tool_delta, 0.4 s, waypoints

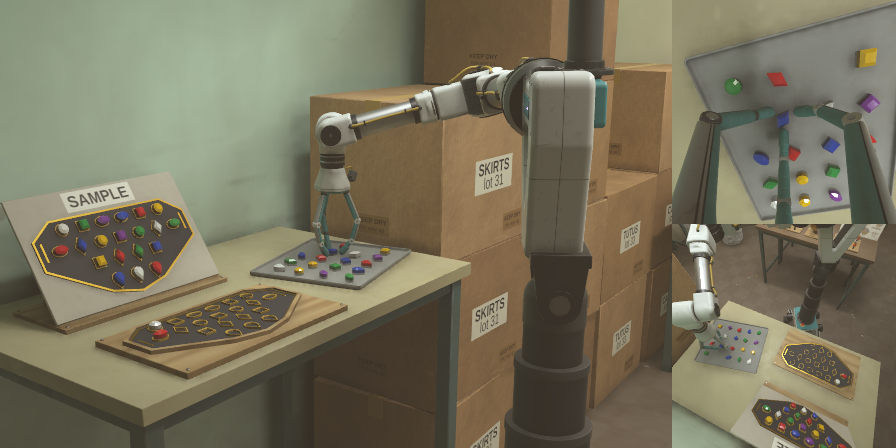R -9 551 2044, 0 100 0, 39 0 -92, 31, tips 0 -21 199, 19 11 199, -19 11 200. Base. Camera 569, 0 23 97, 100 0 0

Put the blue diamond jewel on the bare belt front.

R500500500500500500471t500512498i486492497m514492497 B500500500
